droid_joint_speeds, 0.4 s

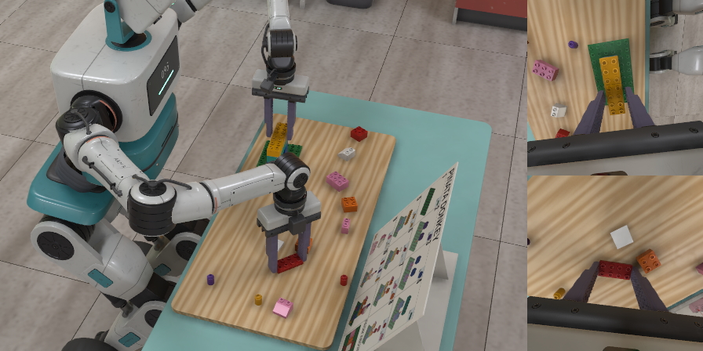R joints 99 45 -105 95 -84 81 -83, 490 -239 27, -1 0 -100, 75 66 -1, 63. L joints 123 30 -117 113 -67 72 -18, 391 113 96, 0 1 -100, -100 1 0, 40. Torso joints 196. Base. Camera 733 -1436 1348, -18 73 -66, 97 24 0

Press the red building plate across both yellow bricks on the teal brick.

[0.20, -0.19, 0.14, 0.11, 0.19, 0.20, 0.53, 0.59, 0.05, 0.10, 0.02, -0.45, 0.16, 0.19, -0.28, 0.61, 0.002, 0.000, 0.000, 0.000]
